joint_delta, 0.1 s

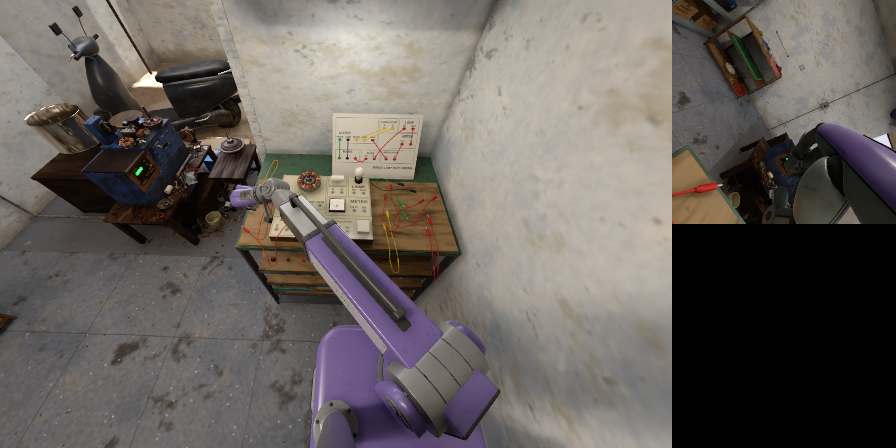R joints -39 87 115 46 -44 -84, 556 546 1010, 36 31 -88, -12 95 29, 7, tips 18 29 104, 18 66 105, 7 36 87, -9 32 79, -18 32 70. Torso joints 697. Base. Head 2 55. Camera 28 176 1666, 58 2 -82, 4 -100 0

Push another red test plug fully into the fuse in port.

R465457507481585364500t500501500i500500500m500500500r500500499l500500501
